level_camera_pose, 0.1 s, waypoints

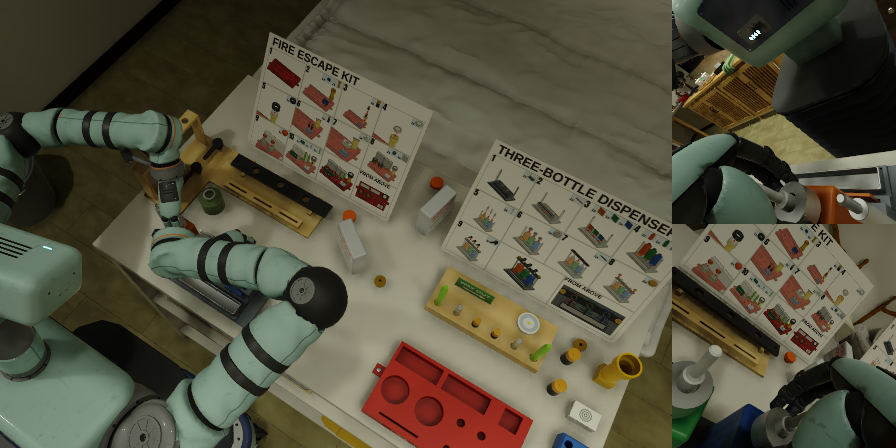R -206 1035 453, 0 100 0, 77 0 63, 29, tips 12 19 105, 20 60 105, 5 61 105. L -332 1035 531, 0 100 0, -16 0 99, 28, tips 13 -18 104, 20 -60 105, 6 -59 105. Base. Camera 1192, 0 89 45, 100 0 0
R448759363500600500577500563029t500500500i500500500m500500500 L417759383500600500484500599028t500500500i500500500m500500500 B500500500

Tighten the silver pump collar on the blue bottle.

R449759363500600500565500576034t500496500i500503500m500504500 L417759383500600500466500594033t500503500i500496500m500496500 B501500500
